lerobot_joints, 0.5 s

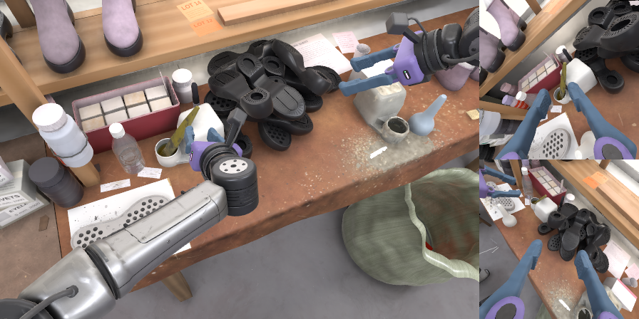R joints 116 53 -109 93 -72 46 -4, 622 -238 326, 54 46 -71, 64 -76 0, 58. L joints 99 18 -110 90 -145 64 73, 672 62 220, 86 -1 -51, -20 -92 -33, 32. Torso joints 188. Camera 294 156 766, 46 -23 -86, -39 -92 3
{"right_j1.pos": 115.9, "right_j2.pos": 53.3, "right_j3.pos": -109.2, "right_j4.pos": 93.3, "right_j5.pos": -72.1, "right_j6.pos": 46.2, "right_j7.pos": -3.5, "right_grip.pos": 58, "left_j1.pos": 98.8, "left_j2.pos": 18.0, "left_j3.pos": -110.1, "left_j4.pos": 90.5, "left_j5.pos": -145.4, "left_j6.pos": 63.7, "left_j7.pos": 72.5, "left_grip.pos": 32, "t1.pos": 188.3}

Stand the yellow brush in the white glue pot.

{"right_j1.pos": 115.9, "right_j2.pos": 53.3, "right_j3.pos": -109.2, "right_j4.pos": 93.3, "right_j5.pos": -72.2, "right_j6.pos": 46.2, "right_j7.pos": -3.4, "right_grip.pos": 58, "left_j1.pos": 100.2, "left_j2.pos": 21.2, "left_j3.pos": -108.0, "left_j4.pos": 94.8, "left_j5.pos": -142.0, "left_j6.pos": 63.7, "left_j7.pos": 72.2, "left_grip.pos": 32, "t1.pos": 188.2}
